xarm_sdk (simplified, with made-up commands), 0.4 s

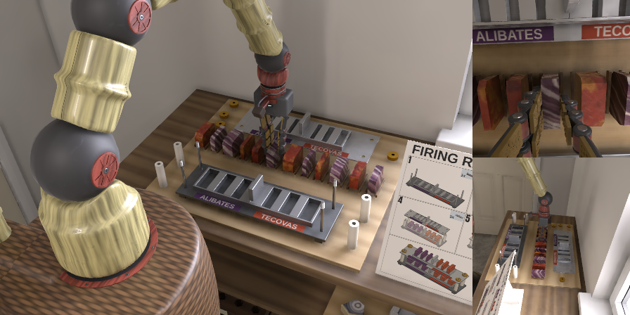R 644 -53 62, 0 1 -100, -3 -100 -1, 21. Base. Camera -388 -516 956, 67 38 -63, 44 -90 -8
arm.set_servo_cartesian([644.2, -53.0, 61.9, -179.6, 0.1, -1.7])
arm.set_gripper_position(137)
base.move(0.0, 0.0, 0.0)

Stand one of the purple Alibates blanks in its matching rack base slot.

arm.set_servo_cartesian([611.5, -49.7, 106.6, -179.7, 0.1, -1.6])
arm.set_gripper_position(3)
base.move(0.2, -0.1, 0.0)
